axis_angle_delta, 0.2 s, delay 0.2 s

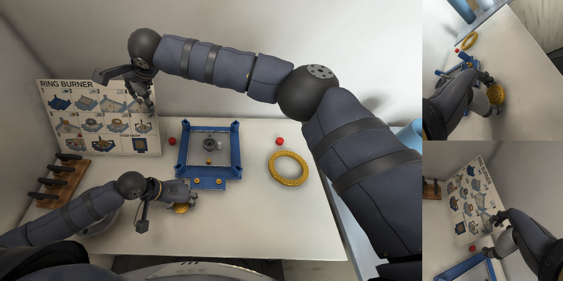R 528 257 284, 1 0 -100, 66 75 0, 62, tips 15 8 124, 24 85 125, 6 85 125, -10 40 66, -22 39 60. L 303 129 18, -1 0 -100, -32 95 1, 49, tips 15 -13 125, 23 -77 126, 6 -77 126, -10 -40 66, -21 -39 59. Base. Head 6 54. Camera 123 7 671, 58 6 -81, 10 -100 0

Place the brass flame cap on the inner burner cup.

right gripper: 6.3; thumb: 0.0 0.0 0.0; index: 0.0 0.0 0.0; middle: 0.0 0.0 0.0; ring: 0.0 0.0 0.0; little: 0.0 0.0 0.0
left position: 0.1 0.0 1.0; gripper: 3.3; thumb: 0.1 -1.6 -0.3; index: 0.0 0.6 -0.1; middle: 0.0 0.7 -0.2; ring: 0.0 0.0 -0.3; little: 0.1 0.0 -0.3
base: 0.0 0.0 0.0
head: -0.1 0.0
